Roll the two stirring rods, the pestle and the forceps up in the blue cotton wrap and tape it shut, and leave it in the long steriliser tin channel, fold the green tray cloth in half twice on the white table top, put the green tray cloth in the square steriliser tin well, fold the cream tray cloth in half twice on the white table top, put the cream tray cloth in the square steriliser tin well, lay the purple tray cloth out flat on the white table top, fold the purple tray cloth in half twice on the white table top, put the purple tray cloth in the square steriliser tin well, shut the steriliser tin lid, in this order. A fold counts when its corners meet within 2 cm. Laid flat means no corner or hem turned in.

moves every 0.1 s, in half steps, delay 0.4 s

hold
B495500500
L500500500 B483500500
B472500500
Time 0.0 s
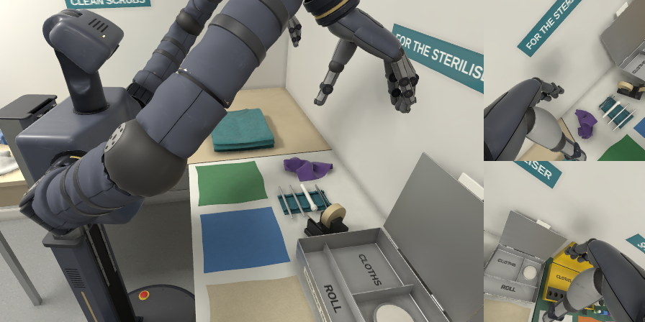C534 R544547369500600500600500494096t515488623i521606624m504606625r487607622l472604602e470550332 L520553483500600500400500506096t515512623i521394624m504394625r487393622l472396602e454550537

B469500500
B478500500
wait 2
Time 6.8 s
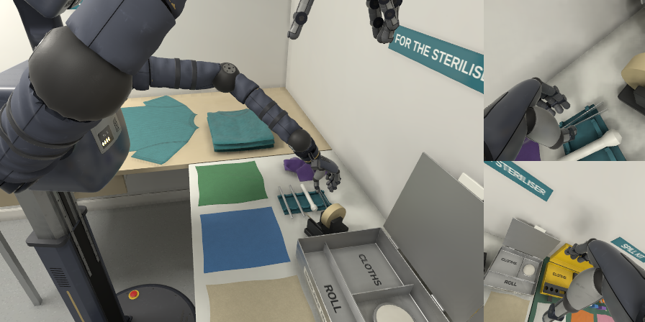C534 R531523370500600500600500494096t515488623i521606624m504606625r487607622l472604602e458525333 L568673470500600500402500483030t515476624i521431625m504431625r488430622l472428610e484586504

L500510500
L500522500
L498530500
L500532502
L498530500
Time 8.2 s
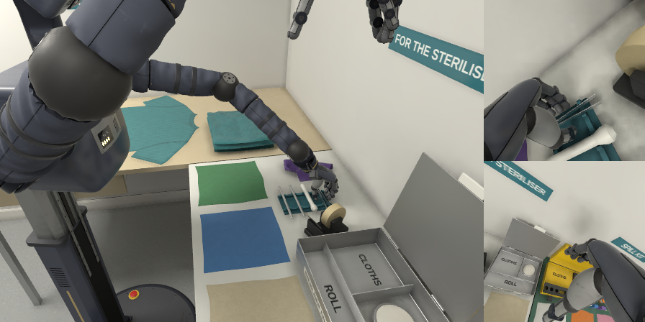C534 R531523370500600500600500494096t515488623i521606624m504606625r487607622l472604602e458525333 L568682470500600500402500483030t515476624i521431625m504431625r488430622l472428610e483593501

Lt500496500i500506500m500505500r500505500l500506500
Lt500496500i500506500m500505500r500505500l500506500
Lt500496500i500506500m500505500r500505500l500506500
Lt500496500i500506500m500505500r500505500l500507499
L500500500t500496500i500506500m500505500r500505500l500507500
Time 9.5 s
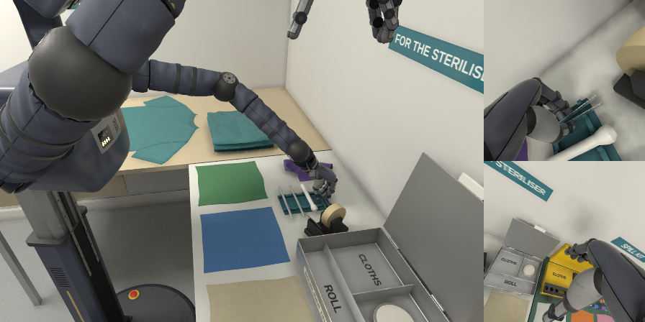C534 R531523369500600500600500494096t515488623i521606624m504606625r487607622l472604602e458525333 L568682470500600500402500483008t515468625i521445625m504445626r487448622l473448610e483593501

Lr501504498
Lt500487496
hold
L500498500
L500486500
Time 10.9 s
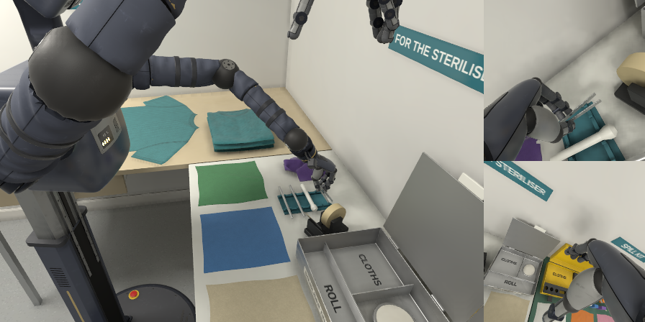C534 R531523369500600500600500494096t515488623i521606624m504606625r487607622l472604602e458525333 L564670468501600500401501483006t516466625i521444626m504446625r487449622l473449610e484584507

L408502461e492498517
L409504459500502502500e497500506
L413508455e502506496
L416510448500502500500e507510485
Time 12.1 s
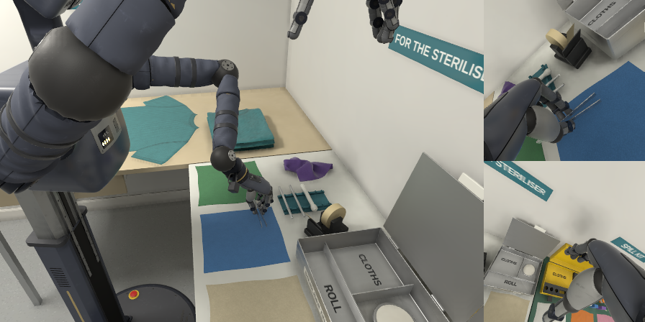C534 R531523369500600500600500494096t515488623i521606624m504606625r487607622l472604602e458525333 L508672439500600500401500487006t516466625i521444626m504446625r487449622l473449610e482585509

L489538493e496526484
L496530500m500500501r501503499e497516492
L500516500e498508498
hold
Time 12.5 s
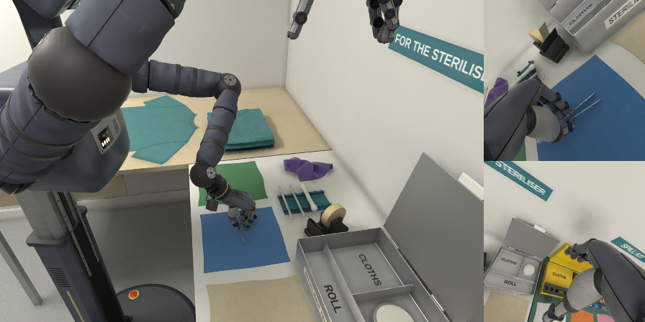C534 R531522369500600500600500494096t515488623i521606624m504606625r487607622l472604602e458525333 L496678428500600500401500488006t515466625i521444626m504446625r487449622l473449610e485592497

hold
Lm500502498
hold
L500504502
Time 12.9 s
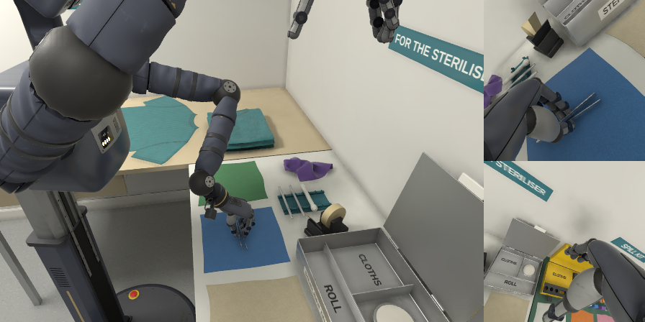C534 R531522370500600500600500494096t515488623i521606624m504606625r487607622l472604602e458525333 L496683428500600500401500488006t515466625i521444626m504445626r487449622l473449610e484596494

L500508500
L500506500
hold
hold
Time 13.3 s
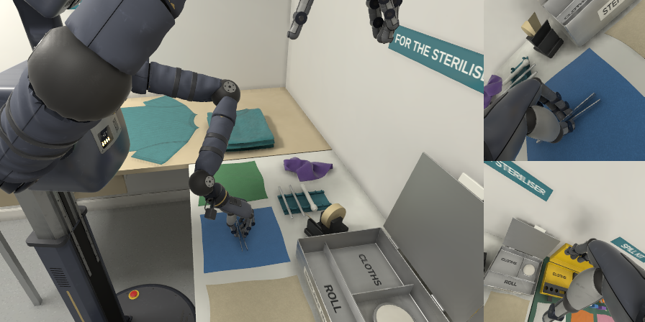C534 R531523369500600500600500494096t515488623i521606624m504606625r487607622l472604602e458525333 L496683428500600500401500488006t515466625i521444626m504446625r487449622l473449610e484596494

Lt499494498i500505498m500501500r500502499
Lt501500500i500501500m500501500r500501500
Lt500501500i500498500m500498500r500498500l500498500
Lt500502500i500497500m500497500r500497500l500497500
Lt499503500i500496500m500495500r500495500l500495500
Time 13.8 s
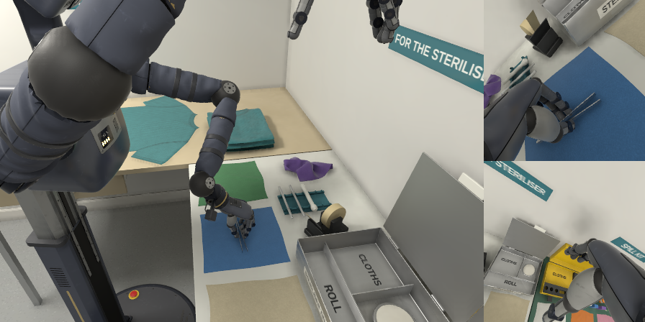C534 R531523369500600500600500494096t515488623i521606624m504606625r487607622l472604602e458525333 L496684428500600500401500488006t515466625i521444626m504446624r487449622l473449610e484597494

Lt499505499i500491499m500493500r500490500l500491500
Lt499502499i500494499r500489500l500492500
Lt500500499r500492499
Lt500498500i500500499m500498501l500494500
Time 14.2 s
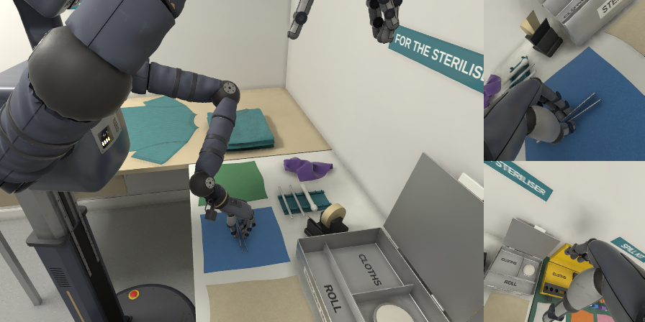C534 R531522369500600500600500494096t515488623i521606624m504606625r487607622l472604602e458525333 L496684428500600500401500488010t516468625i521443626m504444625r487448622l473448610e484597494

Li500501500
hold
hold
hold
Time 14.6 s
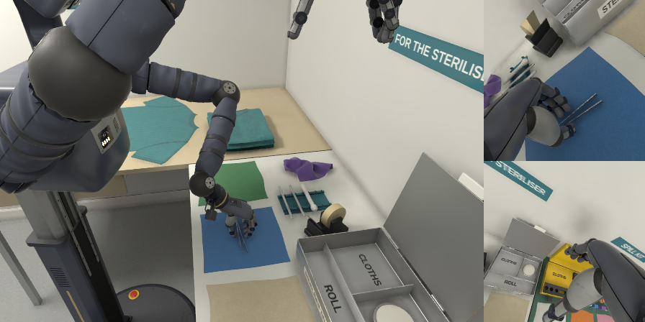C534 R531522369500600500600500494096t515488623i521606624m504606625r487607622l472604602e458525333 L496684428500600500401500488020t515472624i521436625m504438625r487437622l473439610e484597494

L498486500t500504500i500496500m500496500r500496500l500495500
L500470500t500505500i500495500m500495500r500495500
L504452502
L511444509t500502500e508458517
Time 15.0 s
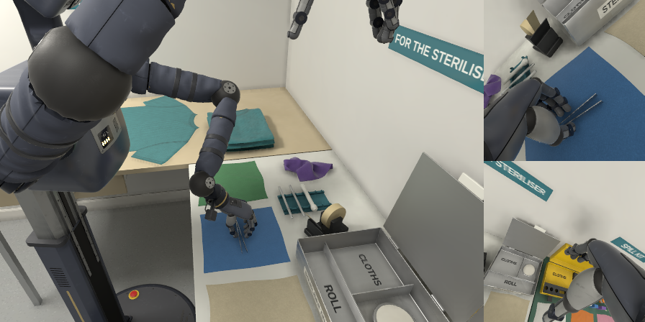C534 R531522369500600500600500494096t515488623i521606624m504606625r487607622l472604602e458525333 L496684428500600500401500488018t515470624i521437625m504437625r487436621l473434610e484597494

L537454526
L561472542
L576486552500498500500
L582494556e490474543
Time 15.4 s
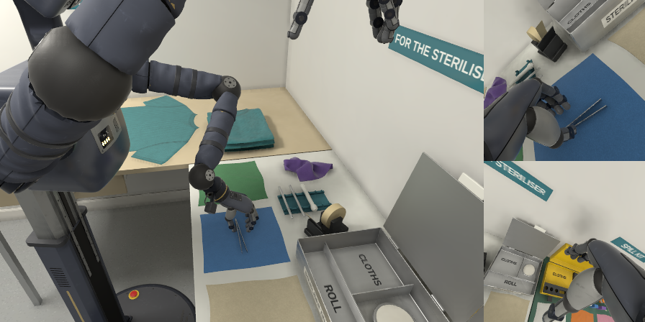C534 R531523369500600500600500494096t515488623i521606624m504606625r487607622l472604602e458525333 L496676428500600500401500488028t515475624i521432625m504432625r487431621l473430610e484594496

L582496556500498500500e492474535
L582494556500498500500e491482529
L580496556500498500500e491484527
L580496554500498500500
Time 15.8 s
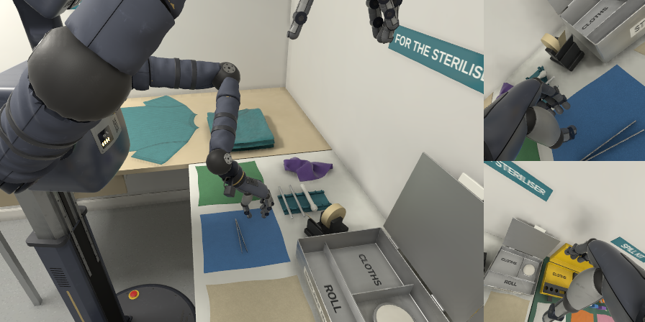C534 R531522369500600500600500494096t515488623i521606624m504606625r487607622l472604602e458525333 L510671437500600500401500487028t515475624i521432625m504432626r487431621l473430610e484586505

L580496556500498500500
L582496556500496498500
L582496556e498494504
L578498552500498500500e503496494
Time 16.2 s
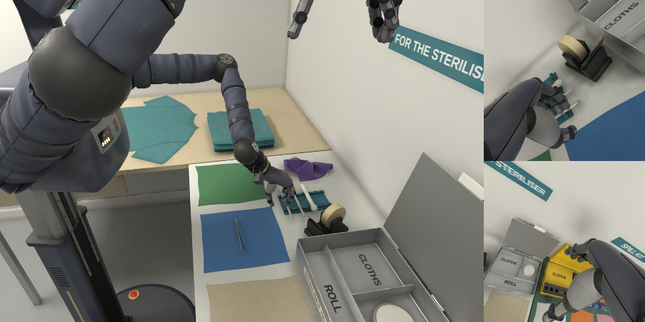C534 R531522369500600500600500494096t515488623i521606624m504606625r487607622l472604602e458525333 L528670449500600500401500486028t515475624i521432625m504432626r487431621l473430610e482581512

L565512544e503512492
L548532533e505526485
L526544519e504528481
L509546505
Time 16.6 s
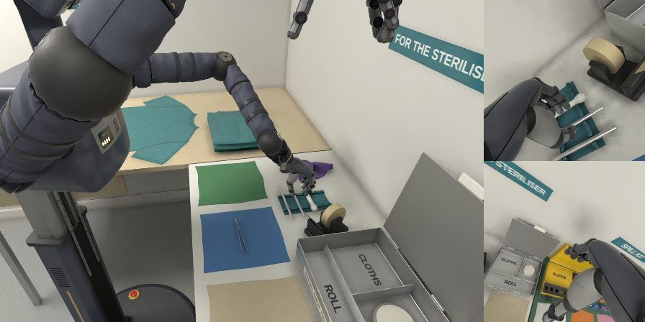C534 R531522370500600500600500494096t515488623i521606624m504606625r487607622l472604602e458525333 L547669462500600500401500484028t515475624i521432625m504432626r487431621l473430610e481580514

L498542498
L498530498500498498500
L500514500
hold
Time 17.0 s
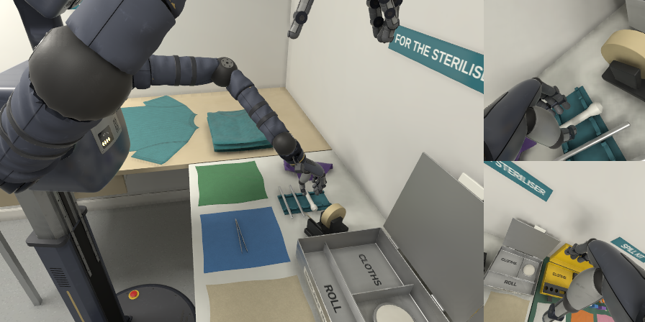C534 R532522370500600500600500494096t515488623i521606624m504606625r487607622l472604602e458525333 L556676468499600500401499483028t515475624i521432625m504432626r487431621l473430610e482584511

hold
L500500500
Lt500495500i500504500m500505500r500504500l500504500
Li500505500r500505500l500505500
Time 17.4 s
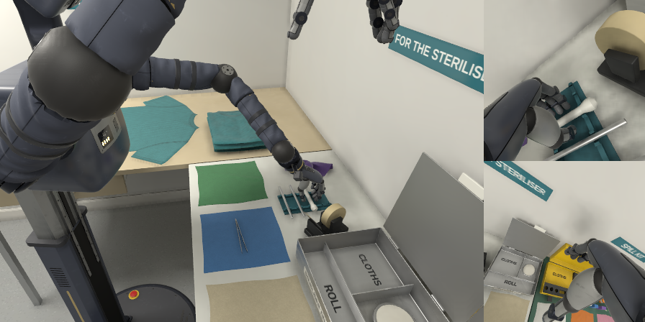C534 R531523369500600500600500494096t515488623i521606624m504606625r487607622l472604602e458525333 L556682467500600500402500483028t515475624i521432625m504432626r487431621l473430610e482589509

Lt500495500i500505500m500506500l500505500
Lt500496500i500506500m500506500r500505500l500506500
Lt500496500i500505500m500506500r500505500l500506500
Lt500496500i500506500m500506500r500505500l500506500
Lt500495500i500506500m500506500r500505500l500506500
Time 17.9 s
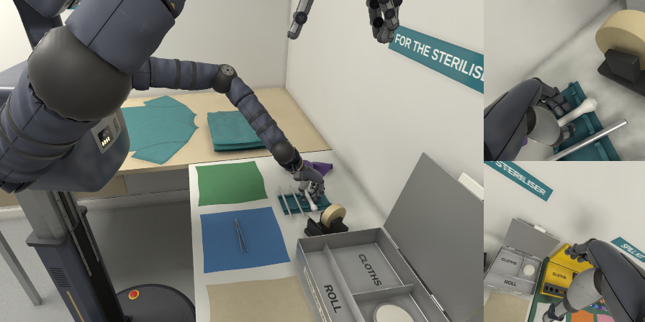C534 R531522369500600500600500494096t515488623i521606624m504606625r487607622l472604602e458525333 L556682467500600500402500483020t515471624i521435626m504436626r487435621l473433610e482589509

Lt499500500i500506500m500500499r500505500l500506500
Lt500495499i500502499m501502499r500507500
Lt501490497i500503498m501503498
Lt501485495i499504497r501502499
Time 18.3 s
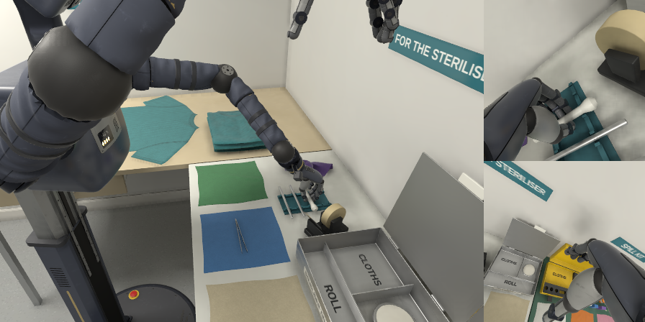C534 R531522369500600500600500494096t515488623i521606624m504606625r487607622l472604602e458525333 L556682467500600500402500483011t515468625i521441626m504442626r487440621l472440610e482589509

Li499505498r501503499
Li499507498m500505498l500502500
Lr500503499
Lt501488497r500504498
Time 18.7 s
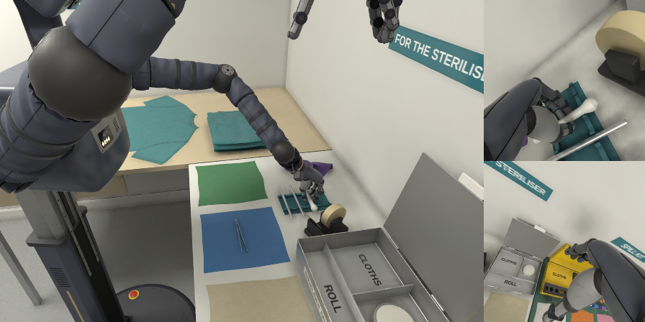C534 R531523369500600500600500494096t515488623i521606624m504606625r487607622l472604602e458525333 L556682468500600500402500483010t515468625i521442626m504442626r487444623l472446610e482589509

L498498500
L498486500
L498470500
L498456498
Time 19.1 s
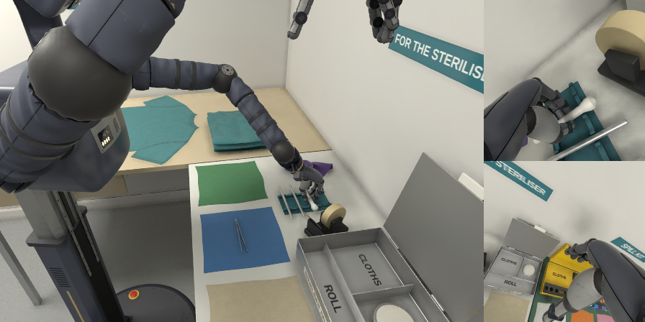C534 R531523369500600500600500494096t515488623i521606624m504606625r487607622l472604602e458525333 L556682468500600500401500483009t515466624i521442626m504442626r487443622l472447610e482589509

L496450498t500487496m500503499r501501500e499462514
L479452490
L456460478
L432476467
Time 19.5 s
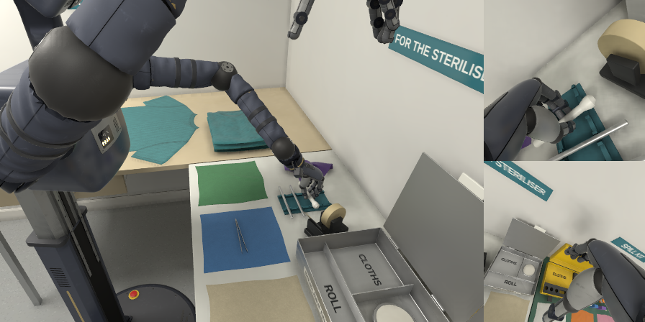C534 R532523369500600500600500494096t515488623i521606624m504606625r487607622l472604602e458525333 L555678467500600500401500483009t516467625i521442626m504443625r487445621l472448610e482587510

L417492460
L413500457e497494508
L413502455e502498498
L415504453e503508492
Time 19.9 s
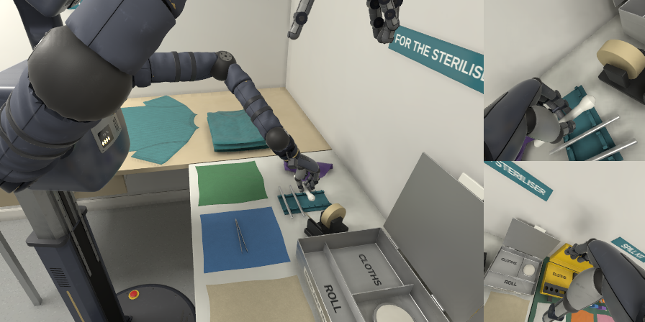C534 R532523369500600500600500494096t515488623i521606624m504606625r487607622l472604602e458525333 L549668464500600500402500482009t516467625i521442626m504443626r488445622l472448610e481580515

L414506449t499487496e507510485
L416508444e511516473
L420510444e514520462
L421514440
